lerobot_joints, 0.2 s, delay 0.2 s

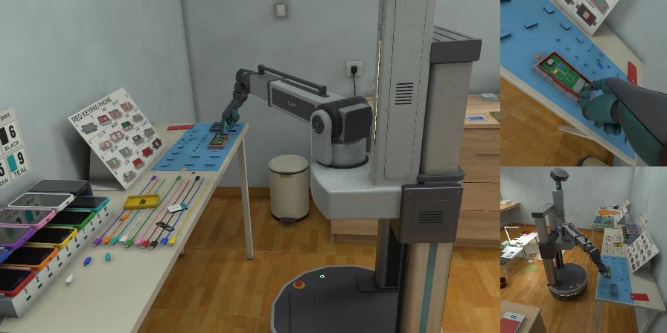R joints 57 93 134 18 -78 -53, 441 -508 822, -24 2 -97, 97 -10 -24, 0, tips 33 78 94, 29 111 116, 5 29 74, -8 26 68, -19 28 64. Torso joints 515. Base. Camera 204 1214 1405, 10 -91 -40, -99 -8 -7
{"j1.pos": 57.2, "j2.pos": 92.5, "j3.pos": 134.0, "j4.pos": 18.0, "j5.pos": -78.2, "j6.pos": -53.0, "grip.pos": 0, "thumb_x.pos": 32.9, "thumb_y.pos": 78.1, "thumb_z.pos": 94.2, "index_x.pos": 29.0, "index_y.pos": 110.8, "index_z.pos": 115.8, "middle_x.pos": 5.4, "middle_y.pos": 28.8, "middle_z.pos": 73.8, "ring_x.pos": -7.8, "ring_y.pos": 25.8, "ring_z.pos": 68.3, "little_x.pos": -19.0, "little_y.pos": 28.5, "little_z.pos": 64.5, "t1.pos": 515.3, "forward.pos": 0.0, "left.pos": 0.0, "turn_left.pos": 0.0}

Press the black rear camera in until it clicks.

{"j1.pos": 57.2, "j2.pos": 93.9, "j3.pos": 137.4, "j4.pos": 17.3, "j5.pos": -79.9, "j6.pos": -52.6, "grip.pos": 0, "thumb_x.pos": 33.1, "thumb_y.pos": 78.3, "thumb_z.pos": 94.1, "index_x.pos": 28.4, "index_y.pos": 107.3, "index_z.pos": 116.8, "middle_x.pos": 5.4, "middle_y.pos": 28.6, "middle_z.pos": 74.6, "ring_x.pos": -8.0, "ring_y.pos": 25.6, "ring_z.pos": 68.4, "little_x.pos": -18.4, "little_y.pos": 28.4, "little_z.pos": 64.8, "t1.pos": 515.5, "forward.pos": 0.0, "left.pos": 0.0, "turn_left.pos": 0.0}
